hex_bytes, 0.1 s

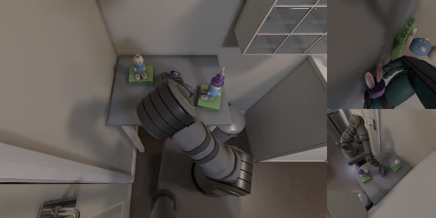R 51 614 485, 39 52 76, -92 14 37, 57, tips 12 5 104, 18 74 106, 3 74 105. Base. Camera 635, 0 90 44, 100 0 0

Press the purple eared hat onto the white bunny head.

7FD80180B80080080049A800800800800800800800800800800800800
